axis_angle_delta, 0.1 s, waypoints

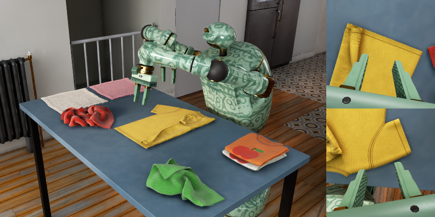R 435 -106 970, -1 0 -100, 43 -90 0, 45. L 691 64 973, 25 7 -96, 26 -96 0, 40. Base. Camera 1379 1313 1553, -50 -77 -40, -84 54 0

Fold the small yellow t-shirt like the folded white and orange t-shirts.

right position: 0.0 0.2 0.0; rotation: -0.99 -0.11 0.11 0.1
left position: 0.0 0.1 0.0; rotation: -0.22 0.82 -0.52 0.6
base: 0.1 0.5 -6.7
